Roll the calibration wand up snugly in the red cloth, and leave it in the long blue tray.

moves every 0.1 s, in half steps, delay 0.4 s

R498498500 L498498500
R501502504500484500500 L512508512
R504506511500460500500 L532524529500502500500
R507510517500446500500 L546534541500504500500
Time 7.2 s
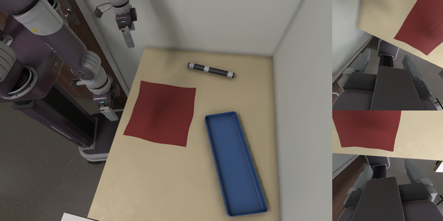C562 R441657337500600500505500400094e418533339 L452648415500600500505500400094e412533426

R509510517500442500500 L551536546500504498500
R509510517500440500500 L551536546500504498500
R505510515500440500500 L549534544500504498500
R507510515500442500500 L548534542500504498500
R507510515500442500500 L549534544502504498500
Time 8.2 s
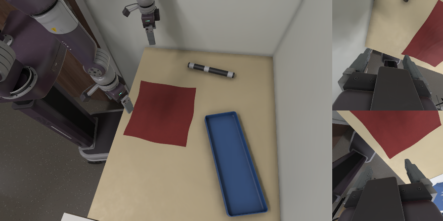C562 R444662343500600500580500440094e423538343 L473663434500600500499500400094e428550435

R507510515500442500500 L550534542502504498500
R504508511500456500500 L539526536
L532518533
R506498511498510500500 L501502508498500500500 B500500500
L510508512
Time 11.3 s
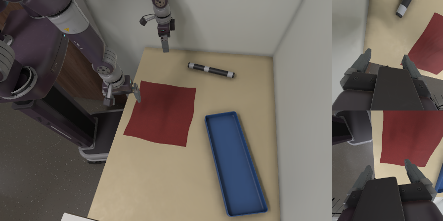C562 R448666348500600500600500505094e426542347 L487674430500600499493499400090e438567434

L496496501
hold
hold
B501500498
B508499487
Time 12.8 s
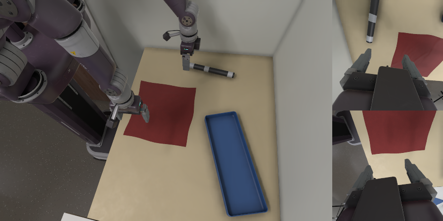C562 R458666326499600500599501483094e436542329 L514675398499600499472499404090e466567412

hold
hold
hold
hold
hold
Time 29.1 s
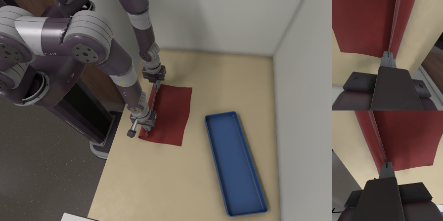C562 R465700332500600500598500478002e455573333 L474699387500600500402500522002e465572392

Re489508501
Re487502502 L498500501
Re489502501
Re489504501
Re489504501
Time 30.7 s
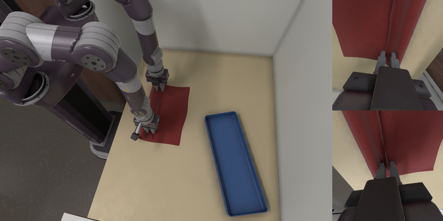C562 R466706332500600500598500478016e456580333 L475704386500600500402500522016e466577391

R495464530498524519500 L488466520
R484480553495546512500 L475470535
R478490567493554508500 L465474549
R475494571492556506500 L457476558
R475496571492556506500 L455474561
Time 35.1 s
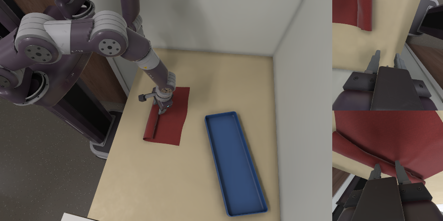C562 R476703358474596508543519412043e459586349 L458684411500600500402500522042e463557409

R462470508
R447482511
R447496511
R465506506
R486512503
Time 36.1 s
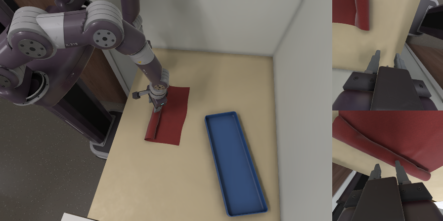C562 R470700359475597507543518412043e458580350 L458684411500600500402500522042e463557409

R510512497
R522514495
R528516493
R528516493
R527516491
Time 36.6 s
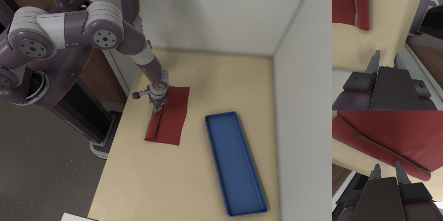C562 R470700359476597507543517411043e458580351 L458684411500600500402500522042e463557409

R529514492
R529514490
R529512490
R527512491
R527508491
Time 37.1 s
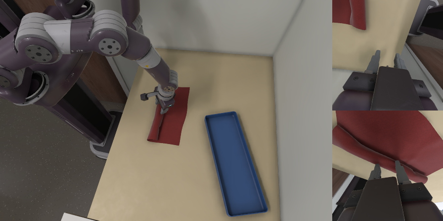C562 R478701358475597507543518412043e459585349 L458684411500600500402500522042e463557409

R519498493
R507484496
R484472504
R460472509
R447482511
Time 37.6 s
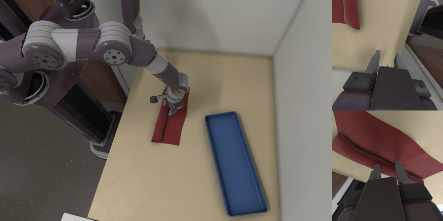C562 R487702355475596508543519412043e461591346 L458684411500600500402500522042e463557409

R449494510
R465506506
R484512504
R494512501
R497510499
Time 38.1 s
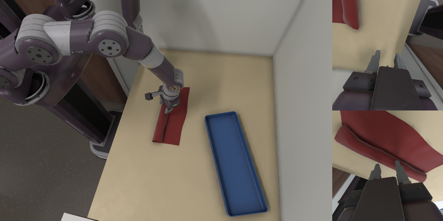C562 R481698357476597508543518412043e459583348 L458684411500600500402500522042e463557409

hold
hold
hold
R497496499
R501486497
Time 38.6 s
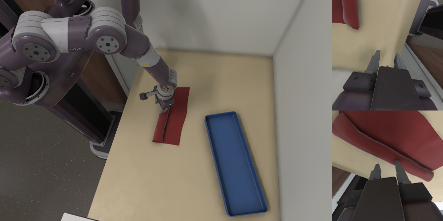C562 R477699358476597507543517412043e459583349 L458684411500600500402500522042e463557409

R510480497
R513482495
R505496497
R497510499
R494516501
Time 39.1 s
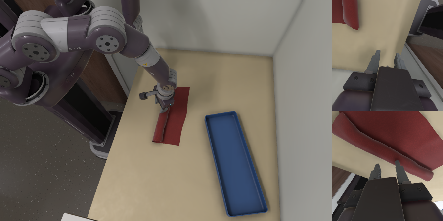C562 R478698357475597507543518412043e459582349 L458684411500600500402500522042e463557409

R495514503
R494512501
R496508500
R496506500
hold
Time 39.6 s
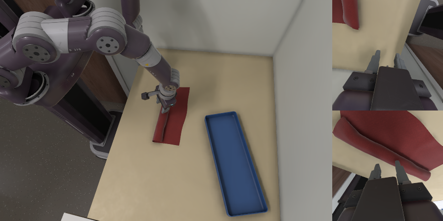C562 R479698357475597508543518412043e459583348 L458684411500600500402500522042e463557409

hold
R507508496
R520512495
R525512492
R525514492
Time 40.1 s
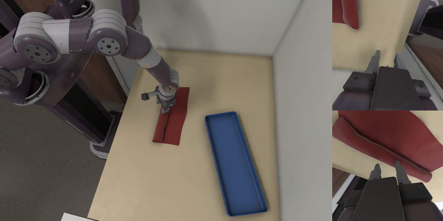C562 R479700357476597507543517412043e459584348 L458684411500600500402500522042e463557409

R525514492
R525516492
R525514492
R525512492
R525512492
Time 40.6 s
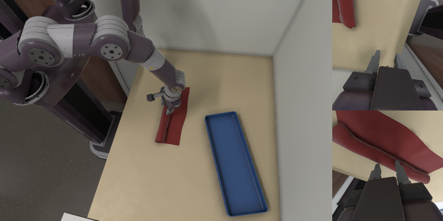C562 R485700356475597507543517411043e460588347 L458684411500600500402500522042e463557409

R523510493
R515496495
R505480497
R482462505
R454456510
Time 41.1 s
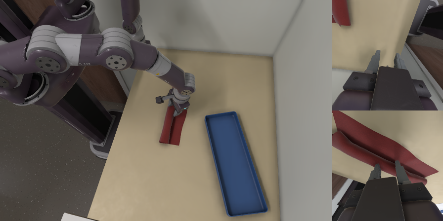C562 R493702354475596508543519412043e461595345 L458684411500600500402500522042e463557409

R428466517
R412482520
R405492521
R402494523
R400496524
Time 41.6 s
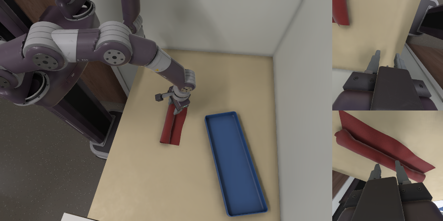C562 R491696354476597508543518412043e460587345 L458684411500600500402500522042e463557409

R400496524
R401494521
R407494520
R444496513
R477498503
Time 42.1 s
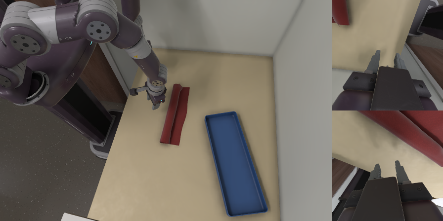C562 R466694360476597507543518412043e455573351 L458684411500600500402500522042e463557409

Re509498504 Le519502493
hold
R500500500
hold
hold
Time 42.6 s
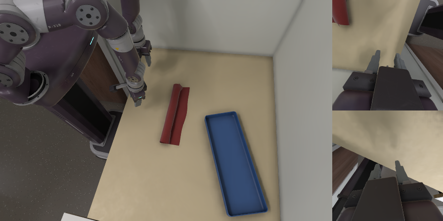C562 R449693364476597507543517412043e450569357 L458684411500600500402500522042e463557409

hold
B503500500
B513500500
B527500500
B539500501
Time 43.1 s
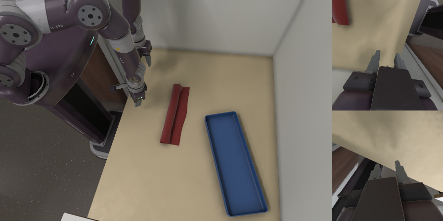C562 R449693364475597508543518412043e451569357 L458684411500600500402500522042e465557408

L510502497 B547500501
B553500501
B553500500
B549500500
B542500500
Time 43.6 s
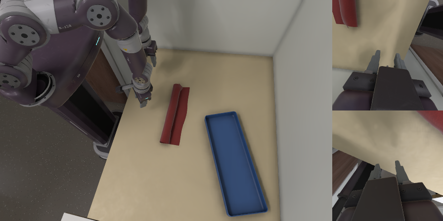C562 R458693362476597507543518412043e461569354 L467684408500600500402500522042e475557406

B530500501
B517500501
hold
hold
hold
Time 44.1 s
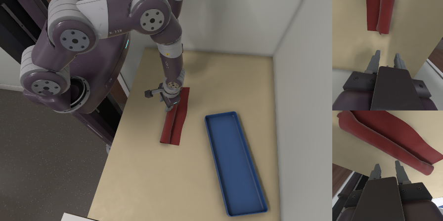C562 R485693356475596508543518412043e487569348 L495684402499600500402499522042e501557400

hold
hold
R502500499
hold
hold
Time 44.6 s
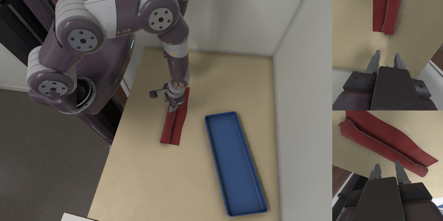C562 R488693355475597507544518412043e491569348 L497684402500600500402500521042e505557399

R494508501
R494518501
R496520500
R496516500
R494514501
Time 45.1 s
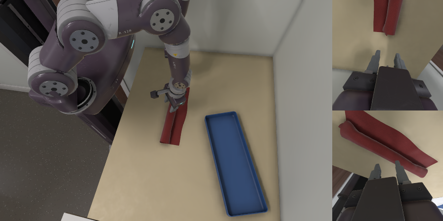C562 R489693355475597507544518412043e491569348 L498684401500600500402500521042e505557399

R494514501
R494512501
R496508500
R497504499
hold
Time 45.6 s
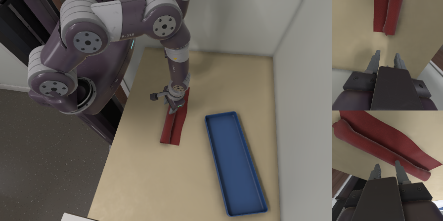C562 R488698355475597507543518412043e492574348 L498684401500600500402500521042e505557399

hold
R510506497
R523510493
R531512491
R531512491
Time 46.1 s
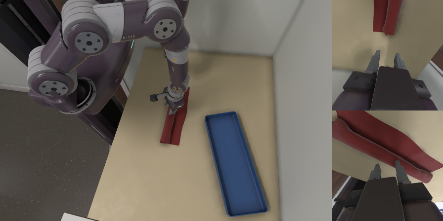C562 R487700356475597507544518412043e492576349 L498684401500600500402500521042e505557399

R529510492
R529510492
R531510491
R531510491
R531510491
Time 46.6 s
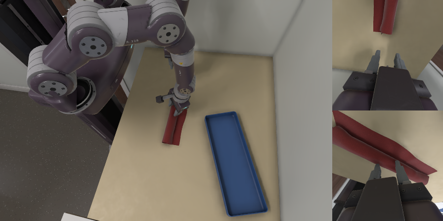C562 R494701354475597507544518412043e494578347 L498684401500600500402500521042e505557399

R529506492
R520494495
R505482497
R486472503
R463472507
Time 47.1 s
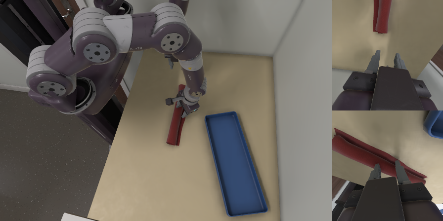C562 R503702352474596508544519412043e497581343 L498684401500600500402500521042e505557399

R454484510
R451498509
R468508507
R484512504
R494512501
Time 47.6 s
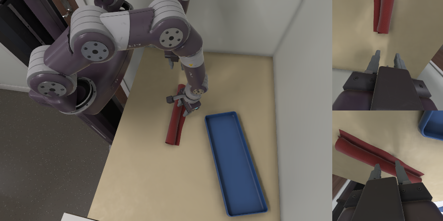C562 R502698352475597508543518412043e496576344 L498684401500600500402500521042e505557399

R496508500
R496504500
hold
hold
hold
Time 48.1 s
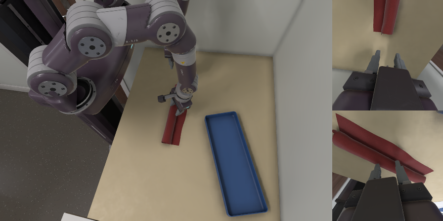C562 R495700354475597507543518412043e494576346 L498684401500600500402500521042e505557399

R494486501
R486476503
R473476505
R465484506
R473498505
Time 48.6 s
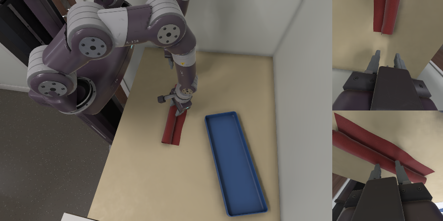C562 R495700354475597507544518412043e494577346 L498684401500600500402500521042e505557399

R486510503
R494516501
R496514500
R496512500
R496510500
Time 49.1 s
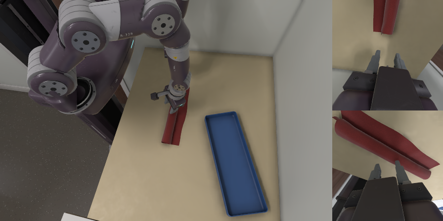C562 R488697355475597507544518412043e492572348 L498684401500600500402500521042e505557399

R496504500
R496508500
hold
hold
hold
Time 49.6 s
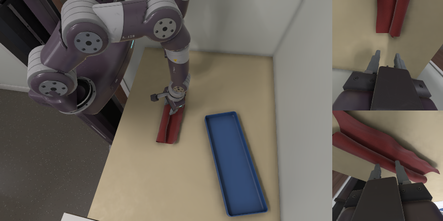C562 R488700355475597507543518412043e492575348 L498684401500600500402500521042e505557399

hold
hold
hold
hold
R512506496
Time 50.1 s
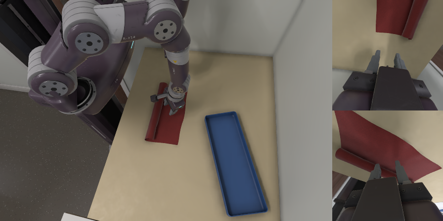C562 R488700355475597507544518412043e492576348 L498684401500600500402500521042e505557399

R528510493
R533510490
R534508492
R534506492
R531504491
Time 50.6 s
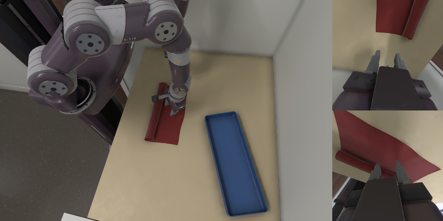C562 R490701355475597507544518412043e493577348 L498684401500600500402500521042e505557399

R534502492
R536502491
R536502491
R532500493
R522488495
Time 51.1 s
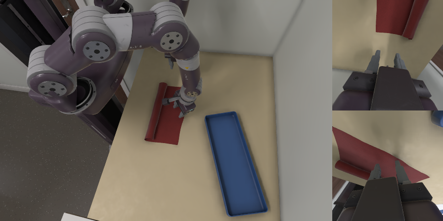C562 R499704353475596508543518412043e496581345 L498684401500600500402500521042e505557399

R508474498
R481470503
R459474507
R449484510
R448496513
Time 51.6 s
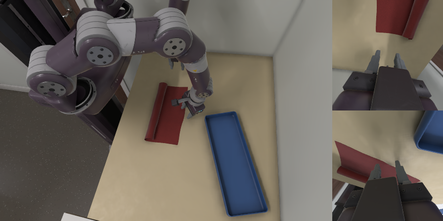C562 R508702351475597508544518412043e498583342 L498684401500600500402500521042e505557399

R466508508
R484512504
R493512499
R496510500
hold
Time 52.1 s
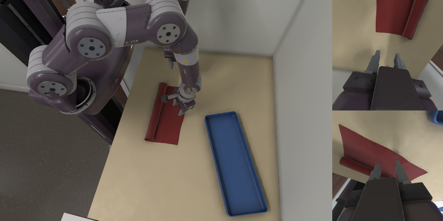C562 R497698353476597507544518412043e495576345 L498684401500600500402500521042e505557399

hold
hold
R489476501
R475456504
R455462509
R439480513
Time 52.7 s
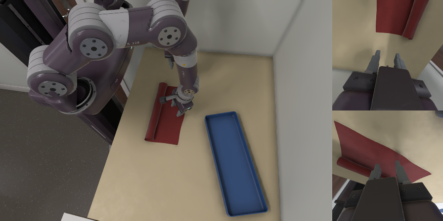C562 R496701354475597507544518412043e495578346 L498684401500600500402500521042e505557399

R429492515
R428498516
R434500515
R443500511
R459500507
